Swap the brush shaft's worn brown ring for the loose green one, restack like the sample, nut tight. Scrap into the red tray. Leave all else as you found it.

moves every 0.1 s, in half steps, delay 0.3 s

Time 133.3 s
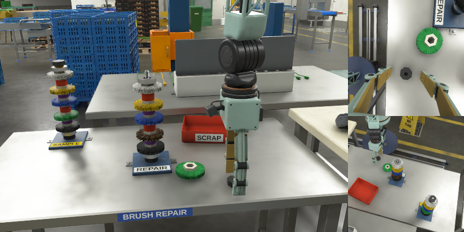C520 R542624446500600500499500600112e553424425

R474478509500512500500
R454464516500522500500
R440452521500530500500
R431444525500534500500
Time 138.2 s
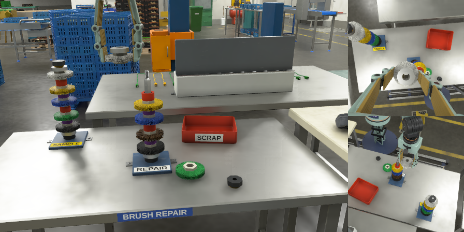C520 R461544486501600499599499485084e532415403

R481554505502536501500
R486560504501536503500
R489564503501536503500
R489560503502536501500
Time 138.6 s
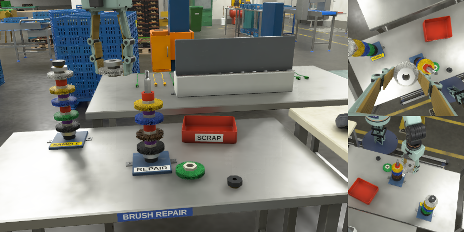C520 R455554487501600499591499457084e526422406

R488562505502538501500
R488562505502538501500
R489562503502536501500
R487560502502536501500
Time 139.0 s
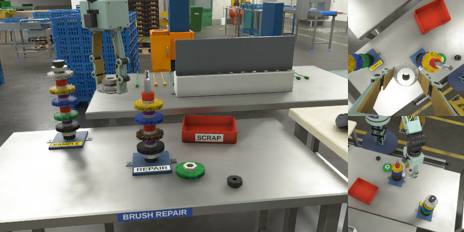C520 R452568488501600499575499434084e523429409

R487562502502536501500
R489562503502536501500
R489562503502536501500
R487562502501536503500
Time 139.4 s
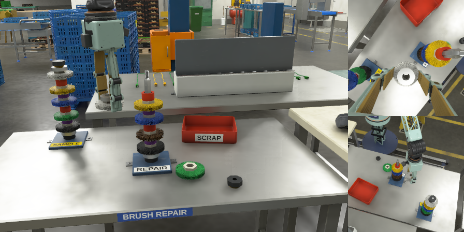C520 R450582489501600500553499416084e518438412

R487562502501536503500
R486562504502538501500
R489562503500538500500
R489564503502536501500
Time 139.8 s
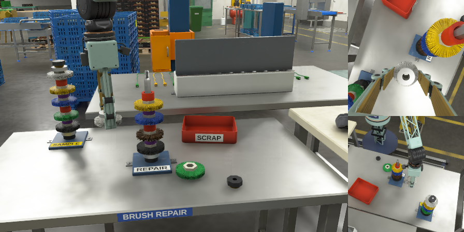C520 R447596489500600499528499404084e515447415

R489562503502536501500
R487558502502536501500
R487558502502534501500
R490554501502528501500
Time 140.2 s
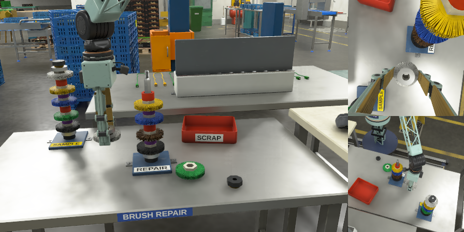C520 R445609490501600499500499400084e511457418

R495548502501518503500
R499534502501508503500
hold
hold
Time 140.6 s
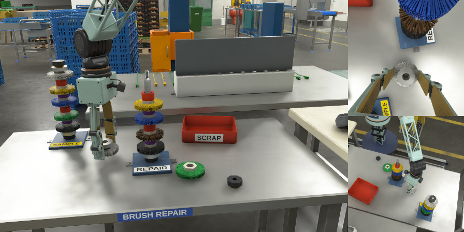C520 R442621490501600499477500403084e507467420

R500502500
hold
R500502500500500500528
hold
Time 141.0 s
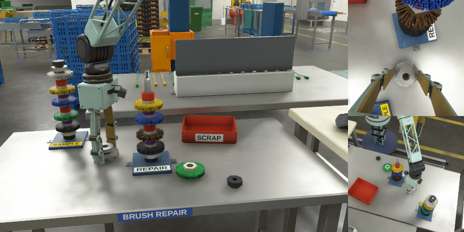C520 R442624491500600500475500403084e507470421

hold
hold
hold
hold
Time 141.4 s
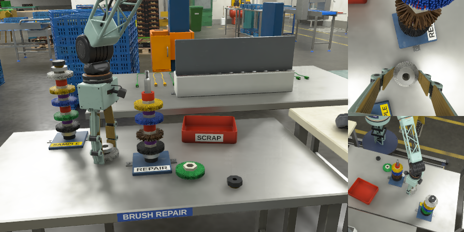C520 R442625491500600500475500403091e507470421

R505488498
R515470494
R526446491500498500500
R537428487500496500500
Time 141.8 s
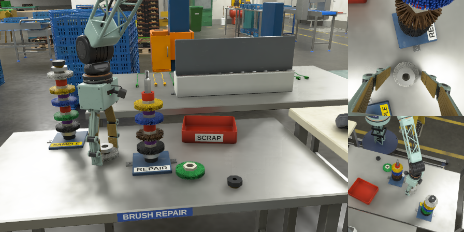C520 R442625491500600500475500403112e507470421

R545414486
R547408485498496499500
R546410487
R547410485497496496500
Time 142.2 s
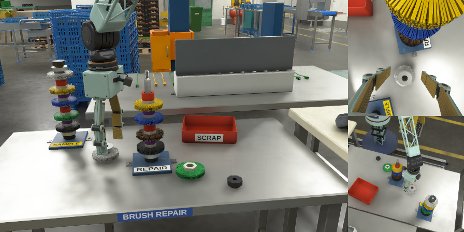C520 R449612488499600501477501403112e511458419

R550412485497496496500
R557420484497496496500
R568434485497496496500
R581448483497496498500
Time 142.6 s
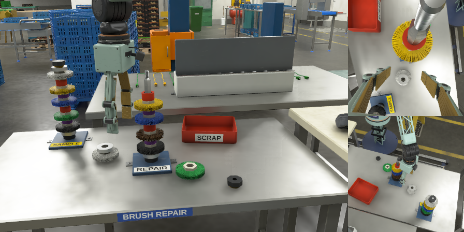C520 R459593485499600501479501402112e520438414

R577468486497496498500
R561484489
R538496494
hold
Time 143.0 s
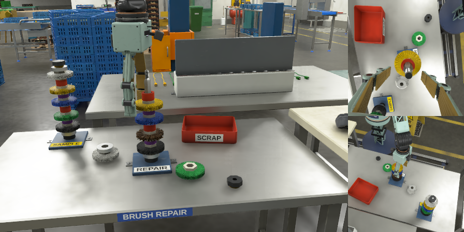C520 R474580482498600501482501402112e531422409

hold
hold
hold
R500500500499498497460
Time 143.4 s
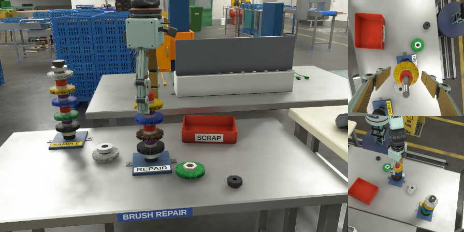C520 R481578480499600501483500402112e536417409

R501502498500498500460
R501502498500500500460
R500500500500502500460
R499500502500500500460
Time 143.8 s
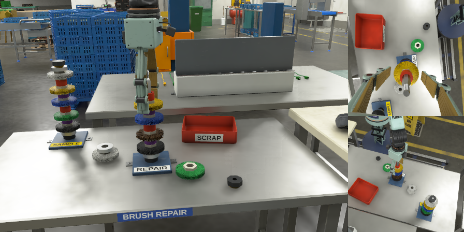C520 R481578481500600500484500401107e536418409

R500500500500500500490
R500486500500500500490
R500460500500500500490
R500430500
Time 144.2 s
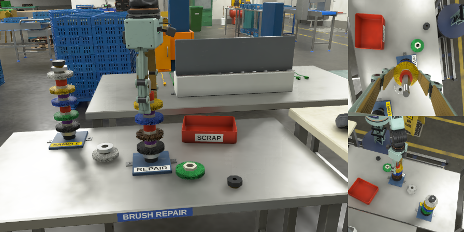C520 R481578480500600500483500401084e536417409

R500408500
R500400500
R499398502
R494402499
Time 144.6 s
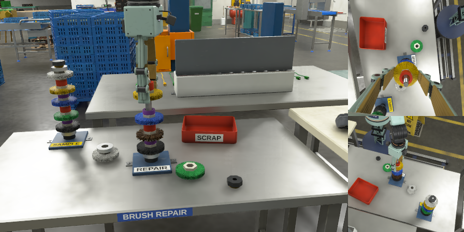C520 R481568480500600501483501401084e538413406

R486408492498496499500
R468424480498492499500
R444456464498486499500
R431494456499482497500
